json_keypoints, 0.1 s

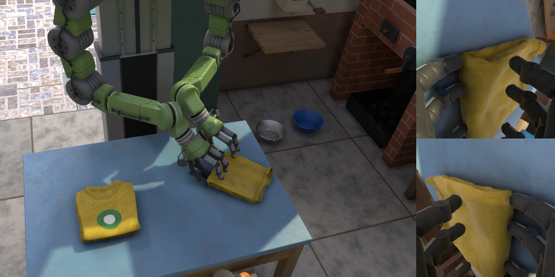R 410 121 40, 47 49 -73, -51 -52 -68, 50, tips 19 -33 147, 18 33 146, -18 33 147, -18 -33 147. L 333 199 38, 52 46 -72, 51 51 69, 50, tips 19 33 146, 18 -33 146, -18 -33 146, -18 33 146. Base. Camera 1256 -332 1096, -65 32 -68, 37 93 8
{"right": {"points": [353.3, 61.8, 127.6, 428.0, 139.1, 63.8, 392.1, 102.8, 16.0], "thumb": [18.5, -32.7, 146.6], "index": [18.4, 33.1, 146.4], "middle": [-18.4, 33.1, 146.5], "ring": [-18.4, -32.9, 146.7]}, "left": {"points": [271.3, 143.6, 124.1, 351.2, 216.9, 61.9, 315.4, 181.6, 13.5], "thumb": [18.8, 32.6, 146.2], "index": [18.4, -33.1, 146.3], "middle": [-18.4, -32.7, 146.4], "ring": [-18.4, 32.6, 146.4]}, "base": [0.0, 0.0, 0.000]}

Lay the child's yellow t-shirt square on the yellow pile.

{"right": {"points": [352.6, 61.1, 127.9, 425.5, 136.4, 60.9, 391.2, 101.8, 16.8], "thumb": [18.5, -28.7, 146.6], "index": [18.4, 29.7, 146.4], "middle": [-18.4, 29.1, 146.5], "ring": [-18.4, -28.9, 146.7]}, "left": {"points": [270.6, 142.9, 124.9, 348.9, 214.6, 59.8, 314.3, 180.4, 14.5], "thumb": [18.8, 29.6, 146.2], "index": [18.4, -29.6, 146.3], "middle": [-18.4, -29.1, 146.4], "ring": [-18.4, 29.1, 146.4]}, "base": [0.2, -0.2, 0.000]}
